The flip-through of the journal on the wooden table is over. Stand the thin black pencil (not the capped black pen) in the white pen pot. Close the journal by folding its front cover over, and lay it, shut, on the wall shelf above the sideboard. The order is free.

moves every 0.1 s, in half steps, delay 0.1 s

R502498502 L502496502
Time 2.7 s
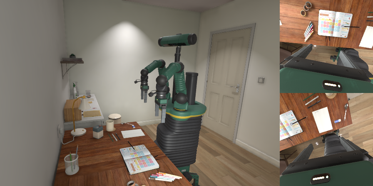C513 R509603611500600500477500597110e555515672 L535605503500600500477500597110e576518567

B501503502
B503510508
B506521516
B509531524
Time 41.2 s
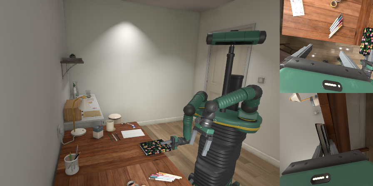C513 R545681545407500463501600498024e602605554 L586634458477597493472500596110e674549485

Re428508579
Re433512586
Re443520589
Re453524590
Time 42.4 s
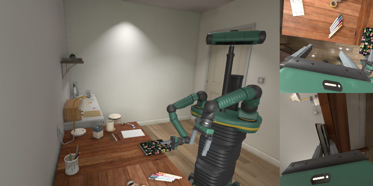C513 R545681545407500463501600498024e578621611 L586634458477597493472500596110e674549485

Re547566589
Re558566580
R500480502500502500500e542540559
R496452500e513504533
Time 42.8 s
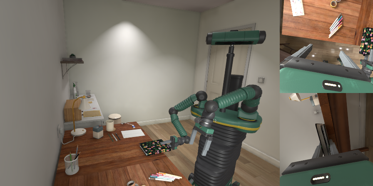C513 R545681545407501462501600499024e587634630 L586634458477597493472500596110e674549485

R488420501
R479398508
R470394521
R458398534
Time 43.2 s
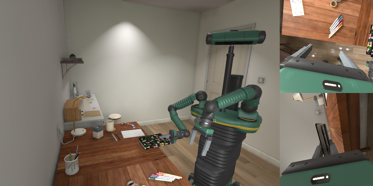C513 R542668546407503463503600499024e586629637 L585634458477597493472500596110e674549485

R452402539497502506500
R452404541e497438552
R454406542
R451404543498502504500
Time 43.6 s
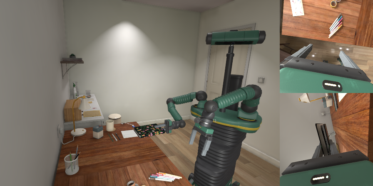C513 R532648553407503464503600499024e583614649 L585634458477597493472500596110e674549485

R451404543
R454404542497502506500
R456404542497502506500
R456404542
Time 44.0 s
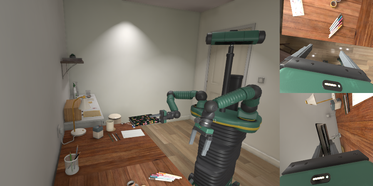C513 R520626564407502464503600499024e586597660 L585634458477597493472500596110e674549485

R460400542498502504500e527436533 Le498504500
R462398540
R466398539
R468396539499502506500
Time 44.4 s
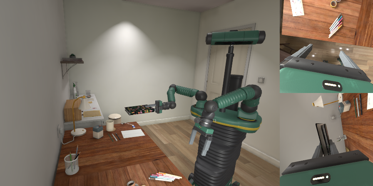C513 R510606573406503465504600498024e592580667 L585634458477597493472500596110e674549485

R472394539499504506500
R474392538
R476392536
R480392536498502504500
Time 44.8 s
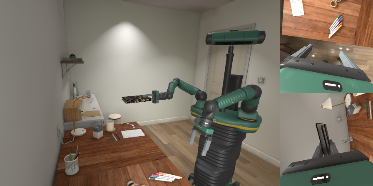C513 R504585581406502466503600499024e601563671 L585634458477597493472500596110e674549485

R484390537
R486388535
R489388533497502506500
R491388533
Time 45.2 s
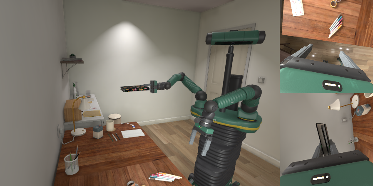C513 R499563588406503466503600498024e612548670 L585634458477597493472500596110e674549485

R491388533
R491388533
R491388533500504504500
R491388533
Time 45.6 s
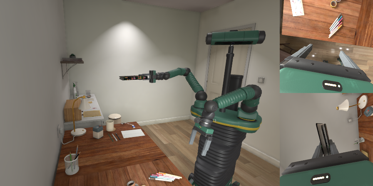C513 R496540595406502467503600498024e623535665 L585634458477597493472500596110e674549485

R491388531
R491388531
R489390533497504506500
R488390535
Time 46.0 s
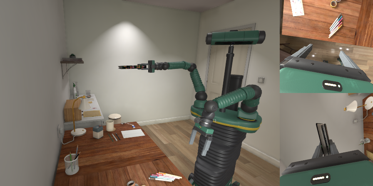C513 R494521601406503467503600498025e632522651 L585634458477597493472500596110e674549485

R491390533
R491390531
R496404524
R498426518
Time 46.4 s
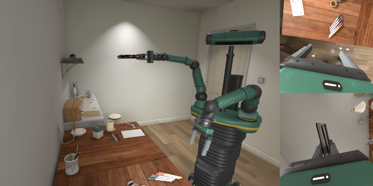C513 R491499608405502468503600498024e632515634 L585634458477597493472500596110e674549485

R498454516
R501478508498502504500
hold
hold
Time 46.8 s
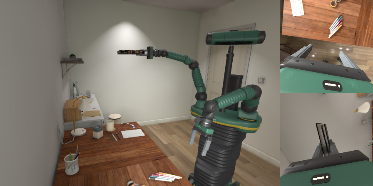C513 R490490611405501469502600497024e629515631 L585634458477597493472500596110e674549485

hold
B500499500
B500495500
R504492502 B499490501
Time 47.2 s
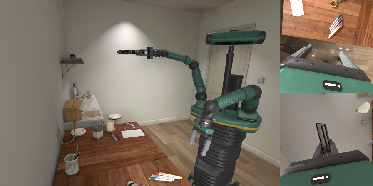C513 R490490611405501469502600497024e629515631 L585634458477597493472500596110e674549485

B499485501
B499480501
B499475501
L499496506500500500500 B498471501
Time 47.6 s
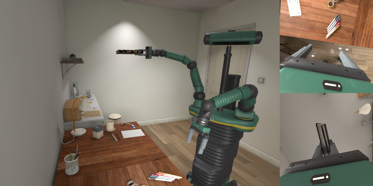C513 R486489615405501469502600497024e625515636 L582634463477597493472500596110e671549490

L500496504 B498468501
R501496506498500504500 B498464502
B497460502
B497455502
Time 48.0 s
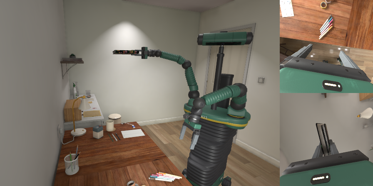C513 R477489625405501469502600497024e616515647 L574634473477597493472500596110e662550501

B497452502
B497448503
R497496506 B497445503
R500494504500500504500 B496442503
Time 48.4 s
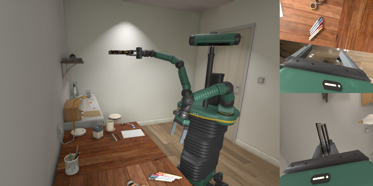C513 R462490643405501468502600497024e603515664 L560634492477597493471500596110e650550518

B496439503
B496437503
B496435503
B496433503
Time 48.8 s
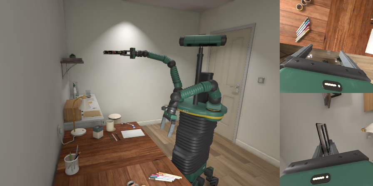C513 R445490663406500467501600497024e586515685 L544634513477597493470500595110e634550539

B496431503
B496429503
B496428503
B496428504
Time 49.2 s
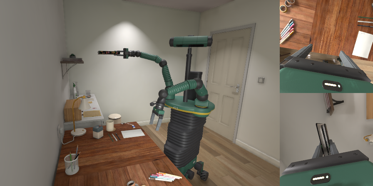C513 R425490685406500466501600497024e566515708 L526634536477597493469500595110e616550563

B495427504
B495427503
B496427503
B496428503
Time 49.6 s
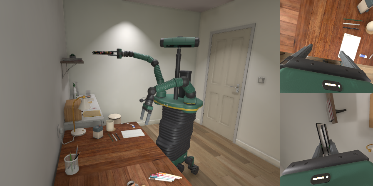C513 R404490709406500465501600497024e545515732 L506634560477597492468500595110e596550588

B495428504
B496429504
B496431503
B496433503
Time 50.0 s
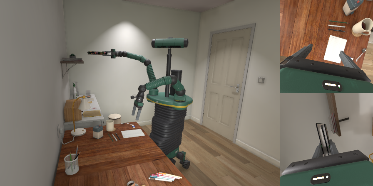C513 R383490731407500464501600497024e523515756 L487634584477597492467500594110e577550613

B496434503
B496436503
B496439503
B496442503
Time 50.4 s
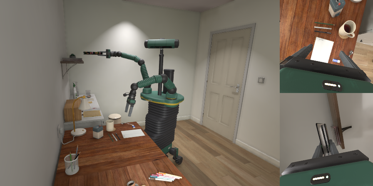C513 R363490751407500463501600497024e504515778 L469634605478597492466500594110e558550635

B497444503
B497447502
B497451502
B497455502
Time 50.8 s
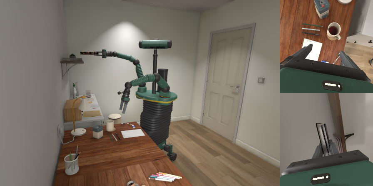C513 R347490768407500462501600497024e487515796 L454634623478597492466500594110e543550654

B497459502
B498462502
B498466502
B498471501
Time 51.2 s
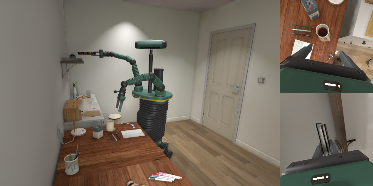C513 R335490780408500462501600497024e474515810 L443634635478597492465500594110e531550668

B498476501
B499480501
B499484501
B500489500
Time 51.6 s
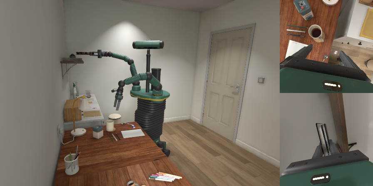C513 R328490788408500462501600497024e467515818 L436634643478597491465500594110e524550676

B500493500
hold
hold
hold
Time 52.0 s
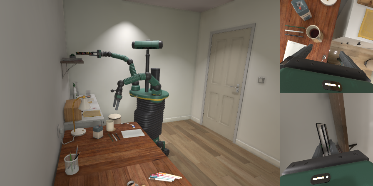C513 R326490789408500461501600497024e464515821 L434634645478597491465500593110e521550679

hold
hold
hold
R486512497
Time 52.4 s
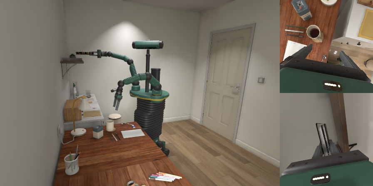C513 R327490789408500462501600497024e464515821 L435634644478597492465500594110e521550679

R469528487498504502500
R450544479498506502500
R440554474498506502500
R448558477
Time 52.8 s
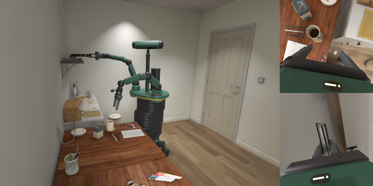C513 R320496787407500464501600497024e459517821 L435634645478597491465500593110e521550679

R467554485500502502500
R488540495
R502524500502500504500
R508508501
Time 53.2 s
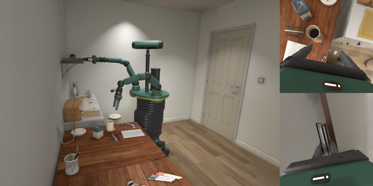C513 R310510783406500466501600497024e451521824 L434634645478597492465500594110e521549679

hold
hold
hold
R506498501498500498518
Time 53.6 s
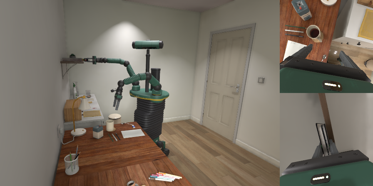C513 R310511783406499466500600498024e450522826 L435634644478597492465500593110e521549679

hold
hold
hold
R512496503
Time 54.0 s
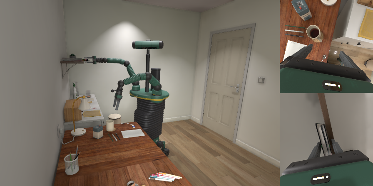C513 R311511783406500466501600498042e450521826 L435634645478597492465500594110e521550679

R529496509
R552494519
R577494530
R574478527502500500500
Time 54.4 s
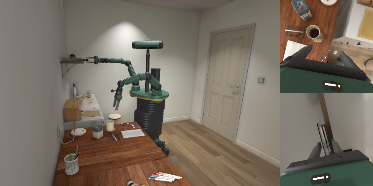C513 R318511786406500466501600497042e456520829 L435634645478597492465500594110e521550679

R547446515
R508444497
R477466486
R458486482
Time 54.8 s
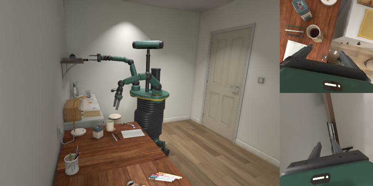C513 R325502788406500466501600498042e465516828 L435634644478597492464500593110e521550679

R451494485
R451496485
R451498483
R454498481
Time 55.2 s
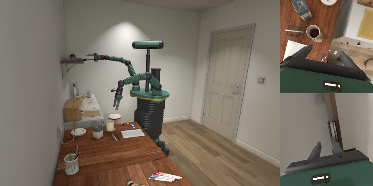C513 R314502785406500466501600498042e455518822 L435634645477597491465500594110e521550679

R458500482
R471500487
R488498495
hold
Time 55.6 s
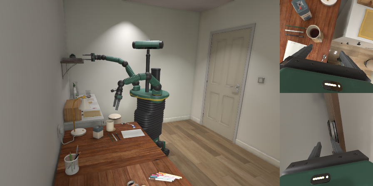C513 R306502781406501466501600499042e445522817 L435634645478597492465500594110e521550679

hold
R523488508500500502503
R545478517500500502523
R564470525
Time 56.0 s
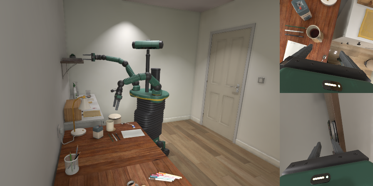C513 R308501782406500466500600498050e446522818 L434634644478597492465500594110e521550679

R572464525500500500529
R570464523
R562470518500500500517
R547478515
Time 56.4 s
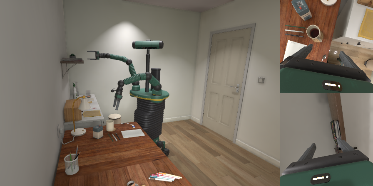C513 R322494787406499466500600498093e460516820 L435634645478597492465500594110e521550679

R533484509
R520490506
hold
hold
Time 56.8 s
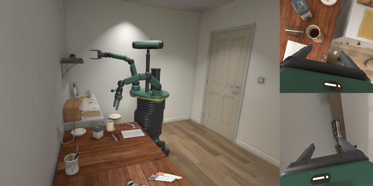C513 R327492789406500467500600498096e467514819 L435634645478597492465500593110e521550679

hold
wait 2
R508494503
hold
R508496501
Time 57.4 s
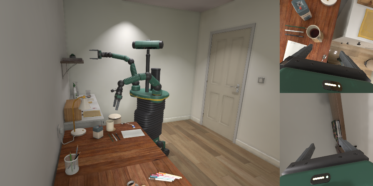C513 R327492789406500466500600498096e467514819 L435634645478597492465500594110e521550679

hold
hold
hold
hold
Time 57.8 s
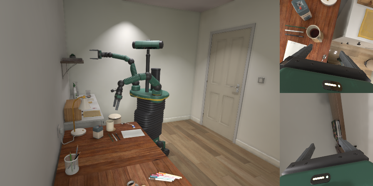C513 R328492789406500466500600498096e467514819 L435634645478597492465500594110e521550679

hold
hold
hold
hold
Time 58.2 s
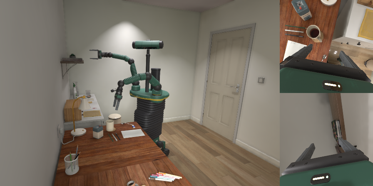C513 R328492789406500466500600498096e467514819 L435634645478597492465500594110e521550679

hold
hold
hold
hold
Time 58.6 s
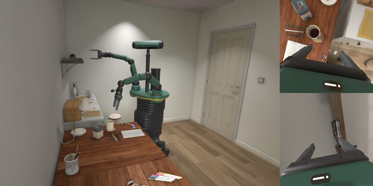C513 R328492789406500466500600498096e467514819 L435634645478597492465500594110e521550679

done
